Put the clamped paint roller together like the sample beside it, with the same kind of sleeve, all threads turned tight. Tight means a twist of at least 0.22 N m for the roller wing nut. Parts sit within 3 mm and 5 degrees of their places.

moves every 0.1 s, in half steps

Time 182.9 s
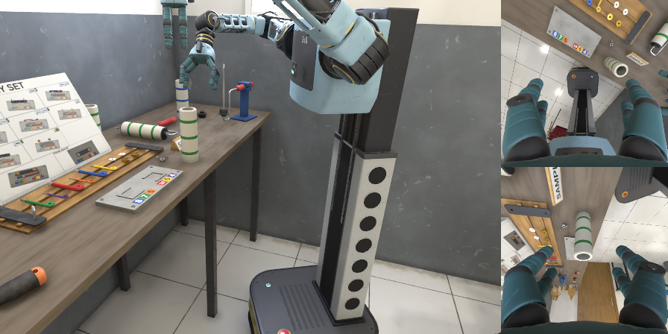C524 R459554544490585448598500481087t519448631i519552631m481552631r481448631e523509621 L454517484500600500482500598112t519566631i519434631m481434631r481566631e507476430

R474526392429492514500
R479536410445496510500
R487532439
R493520465482500505500
hold
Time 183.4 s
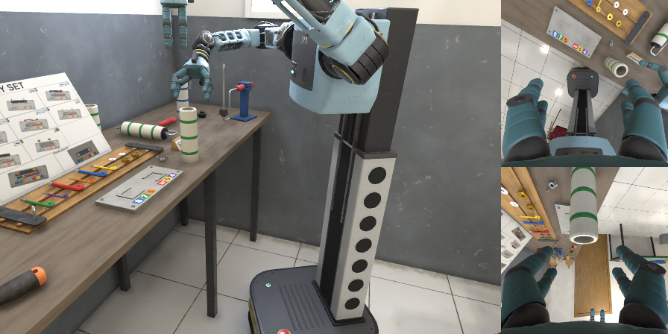C524 R455558528489561422599500485087t519448631i519552631m481552631r481448631e519519621 L454517484500600500482500598112t519566631i519434631m481434631r481566631e507476430

hold
hold
hold
R502514486t500506500i500495500m500495500r500506500
R498528474t500512500i500489500m500489500r500512500
R498540465t500512500i500489500m500489500r500512500
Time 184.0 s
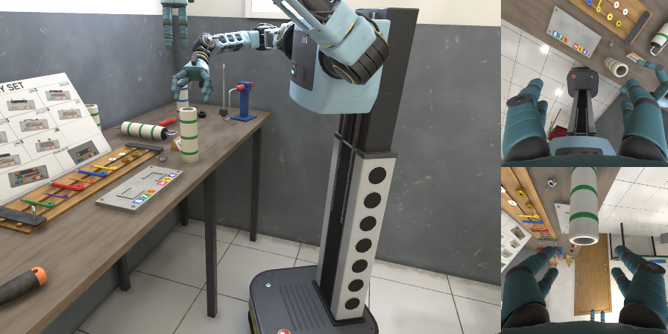C524 R454560526488560421599500485079t519453631i519549631m481548631r481452631e518521620 L454517484500600500482500598112t519566631i519434631m481434631r481566631e507476430

R496544462t500512500i500489500m500489500r500512500
R498542465500500500500t500505500i500489500m500489500r500511500
R500536469t500505500i500491500m500495500r500505500
R501530475t500504500i500495500m500495500r500505500
R501522479t500502500
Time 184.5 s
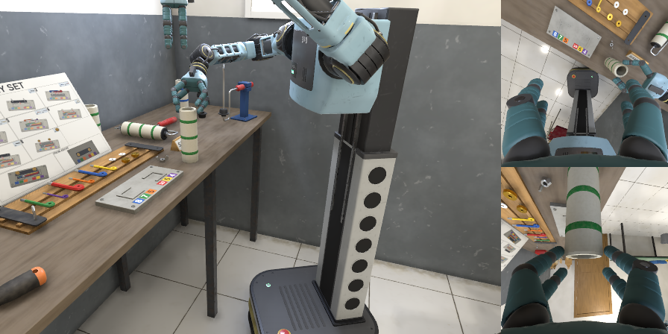C524 R453568520488560421599500485053t519465631i519534632m481536631r481465631e514531618 L454517484500600500482500598112t519566631i519434631m481434631r481566631e507476430

Rt500506499i500492498m500490498r500510498
Rt500503499i500495499m500496499r500504499
Rt500508499i500487498m500489498r500511498
Rt500511498i500483496m500487497r500513497
Rt500508499i500488498m500492499r500508499
